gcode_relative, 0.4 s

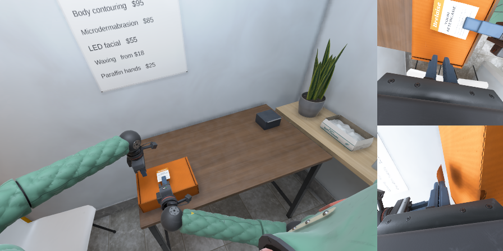R 628 248 132, 98 -9 -17, -17 1 -99, 0. L 679 325 174, 0 0 -100, -100 9 0, 14. Base. Camera 100 245 856, 74 -22 -64, -37 -92 -12

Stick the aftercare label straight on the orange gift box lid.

T1 G91 G1 X0.2 Y-2.6 Z-9.6 A0.3 B0.4 C0.5 S1.9
T2 G91 G1 X8.6 Y-13.7 Z-5.9 A0.0 B0.0 C0.0 S11.1
